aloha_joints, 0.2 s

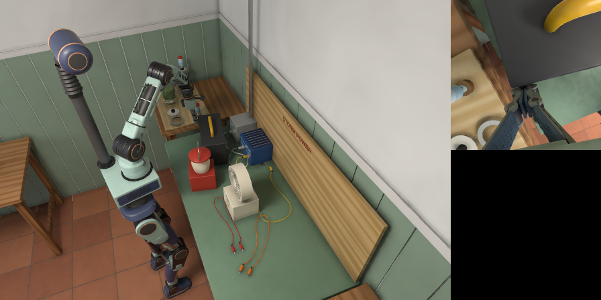R joints -25 47 17 89 -26 46 78, 499 317 944, 10 -6 -99, -40 -92 1, 0. Torso joints 437. Base. Camera -112 -1129 2149, 35 64 -69, 85 -53 -5
[-0.433, 0.812, 0.302, 1.556, -0.451, 0.801, 1.370, 0.00, 0.437, 0.000, 0.000, 0.000]

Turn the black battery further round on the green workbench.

[-0.446, 0.834, 0.257, 1.497, -0.472, 0.809, 1.415, 0.00, 0.437, 0.000, 0.000, 0.000]
